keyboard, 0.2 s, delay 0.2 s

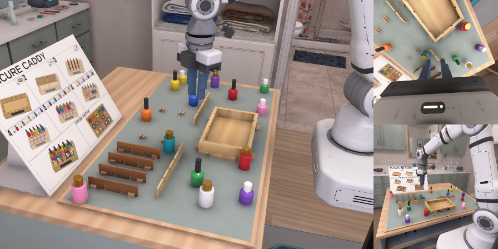R 41 394 853, -1 100 1, 66 1 -75, 24. Base. Camera 601, 2 50 87, 100 -4 0

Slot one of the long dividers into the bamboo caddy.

> a17 f14 s24 q8
